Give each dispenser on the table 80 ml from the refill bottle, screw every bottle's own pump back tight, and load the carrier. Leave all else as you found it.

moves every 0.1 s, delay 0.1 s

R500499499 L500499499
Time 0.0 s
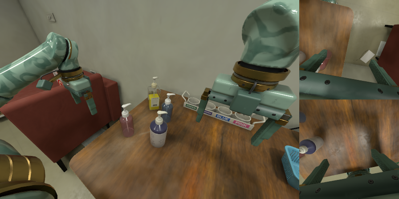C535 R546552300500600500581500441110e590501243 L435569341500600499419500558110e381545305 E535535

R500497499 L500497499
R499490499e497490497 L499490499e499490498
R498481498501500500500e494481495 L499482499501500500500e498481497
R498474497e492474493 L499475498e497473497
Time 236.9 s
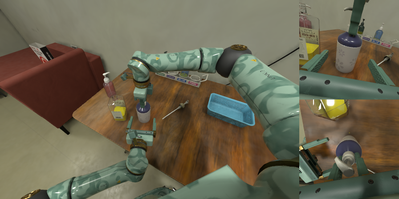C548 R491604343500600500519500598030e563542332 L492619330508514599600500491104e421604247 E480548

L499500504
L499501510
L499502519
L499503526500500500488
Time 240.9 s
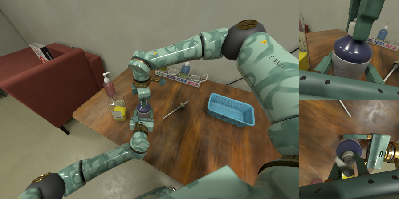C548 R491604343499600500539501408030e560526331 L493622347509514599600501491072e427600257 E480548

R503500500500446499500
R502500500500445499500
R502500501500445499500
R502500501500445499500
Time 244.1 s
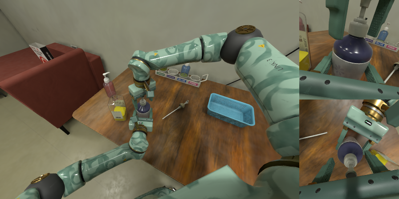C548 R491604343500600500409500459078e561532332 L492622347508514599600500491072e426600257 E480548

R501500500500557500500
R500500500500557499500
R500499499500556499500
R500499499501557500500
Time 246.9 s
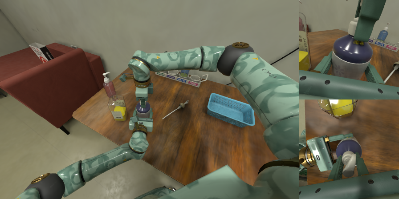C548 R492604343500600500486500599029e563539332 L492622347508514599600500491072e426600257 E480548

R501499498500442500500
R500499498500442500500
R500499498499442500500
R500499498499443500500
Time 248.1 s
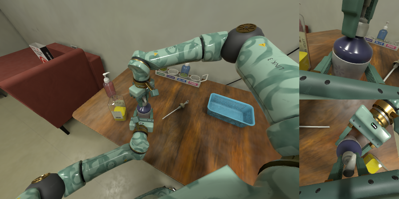C548 R491604343499600501442501418029e560529332 L493622346509514599600502491071e427600257 E480548

R503499498499443499500
R503499498499442499500
R503499499499442499500
R503499499499443499500
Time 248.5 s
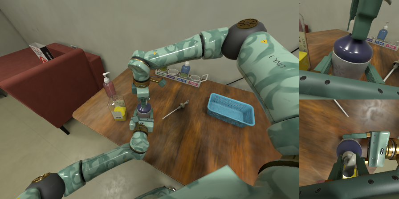C548 R491604343499600501532501405029e560526331 L493622347509514599600501491071e427600257 E480548

R503499499499443499500
R503499499500443498500
R503499499500443498500
R503499500500443499500
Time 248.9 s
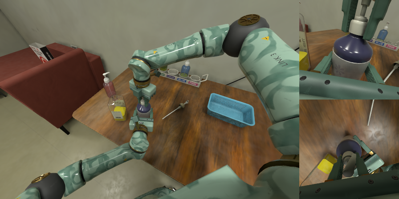C548 R491603343499600500591501459029e559524331 L493622347509514599600501491071e426600257 E480548

R502499500500443500500
R502499500500443500500
R502499500500446499500
R501499500500466499500
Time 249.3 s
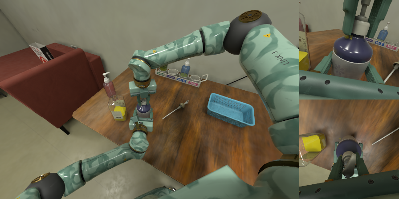C548 R491603343499600500592501538029e558522330 L492622347509514599600500491071e426600257 E480548

R501500500500486499500
hold
hold
hold
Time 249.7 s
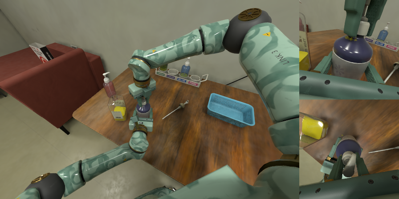C548 R491603343500600500582500557029e558522330 L492622347509514599600500491071e426600257 E480548

R501496500
R501492500
R501483500
R501473499 L499499499500500499533
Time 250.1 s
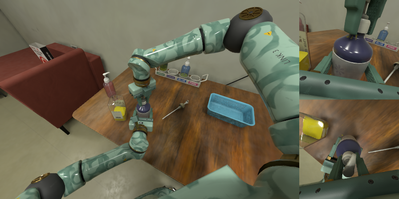C548 R491602343500600500582500557029e558521330 L492622347509514599600500491071e426600257 E480548

R501464499
R500458500 L500499498
R499455500 L500499492
R499455500 L499498484
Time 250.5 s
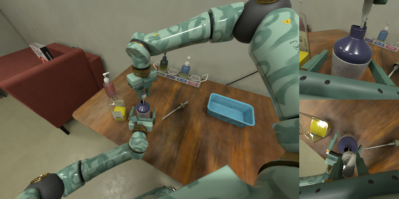C548 R492586343500600500582500557029e560511327 L492621347509514599600499491104e426600256 E480548

R500457500 L496496471e488506486
R500460500 L492494462e482507480
R500469500 L482494464500499500500e476505477
R499479499 L471494473e471500478
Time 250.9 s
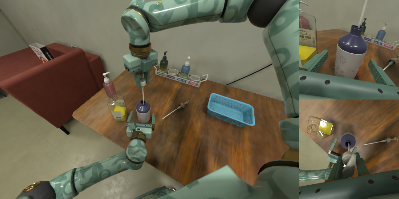C548 R492569343500600500582500557029e561503324 L489620334509515599600499491104e418603248 E480548

R500490500 L458494487501498500500e464492483
R500497500 L449495497501498500500
L446496502501498500500
L449496502500498500500
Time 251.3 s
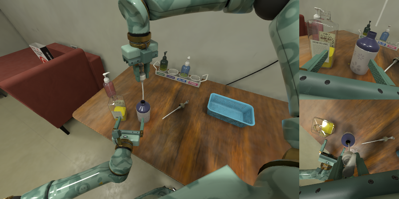C548 R492565343500600500582500557029e561502323 L471618329507514599600499493104e402598242 E480548

R500499499501500500500 L461496501500498500500
L475497501
L488498501
hold
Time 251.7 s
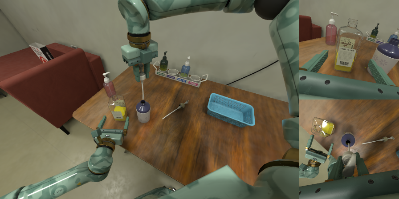C548 R492565343500600500582500557029e561502323 L457617330505514599600499495104e395593238 E480548

hold
hold
hold
hold
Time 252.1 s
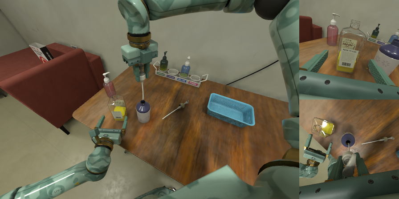C548 R492565343500600500582500557029e561502323 L457617330505514599600499496104e395593238 E480548

L500500505500498500500
L501501512500497501500
L502503522500496501500
L502504530500496501488
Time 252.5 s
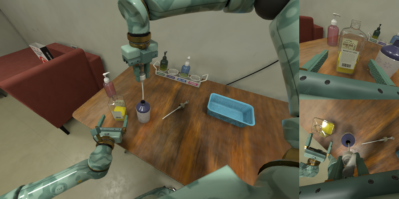C548 R492565343500600500582500557029e561502323 L457617332502514599600500498104e396594240 E480548

L501504535500497500500e516498525
L500504534
L500503526
L500502517
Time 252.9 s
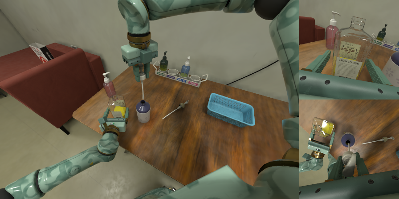C548 R492565343500600500582500557029e561502323 L457619347498514599600500502092e404594250 E480548

L500500508
hold
hold
hold
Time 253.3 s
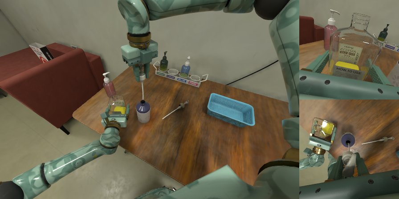C548 R492565343500600500582500557029e561502323 L457619351498514599600500502092e405593252 E480548

L500500500500500500474
hold
hold
L500499499
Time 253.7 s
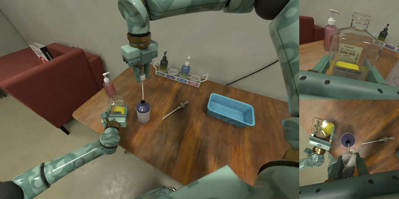C548 R492565343500600500582500557029e561502323 L457620351498514599600500502073e405593252 E480548

hold
L500499499500500501493
hold
hold
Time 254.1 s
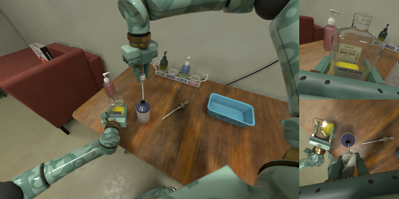C548 R492565343500600500582500557029e561502323 L457620351498514599600500502072e405593252 E480548

R509500498500501500500 L500497500
R520500497500503500500 L501493500500500501500
R536499496500505500500 L504487499500502504500
R549499495499506500500e545498490 L508484499500505507500
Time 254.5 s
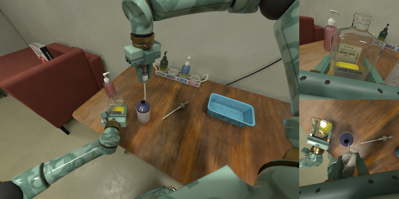C548 R497565342500600501584500555029e569502322 L458618351498514599600501502072e404592252 E480548

R555499494499507500500 L510484499501507512500
R553499493499507499500 L510487499501506517500
R542499494499505499500 L507491499502504521500
R528500496499503499500 L505494499502502523500
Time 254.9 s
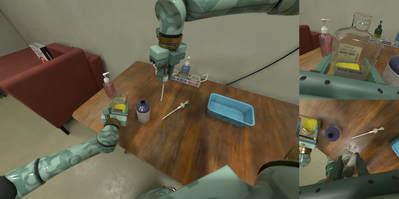C548 R519565340499600500588500547029e589503316 L461613350504514599597522493072e402588255 E480548

R514500498 L504494500502501525500
R505500499 L505494499502500526500
L506493499502500527500e504491513
L507492499502500527500e505491514
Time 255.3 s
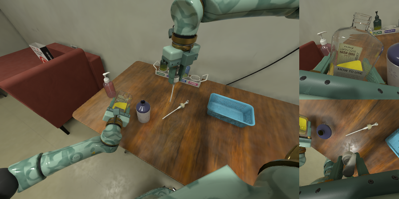C548 R524565340500600499589500545029e592503315 L463611350501512599586551493072e403586258 E480548

L508490499502500526500e507492513
L509489499502500526500
L510487499503500526500
L510487499503500526500
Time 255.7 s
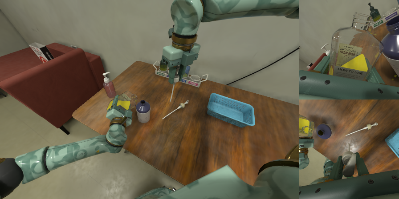C548 R524565340500600499589500545029e592503315 L466608350497509600559580495072e405583264 E480548

L508486499502500525500
L506486499502499523500
L503488499502499518500
L502491499501500512500
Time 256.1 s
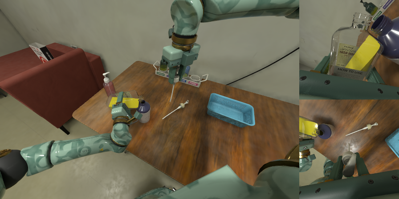C548 R524565340500600499589500545029e592503315 L469602350494503600523597498072e408579269 E480548

hold
hold
L500499499500500500500
hold
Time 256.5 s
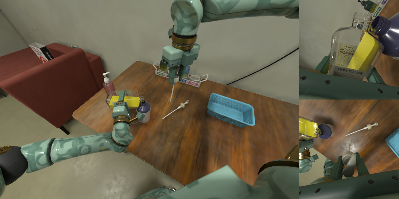C548 R524565340500600499589500545029e592503315 L469600350495502600516599498072e408578269 E480548

hold
hold
hold
hold
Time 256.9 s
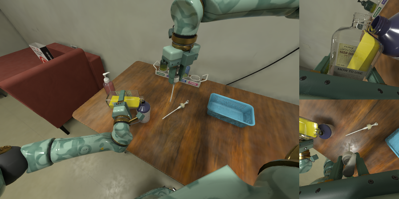C548 R524565340500600499589500545029e592503315 L469600350494503600516599498072e408578269 E480548

L500498500500500501500
L499495500501500504500
L499492499501500508500
L500487499501500514500
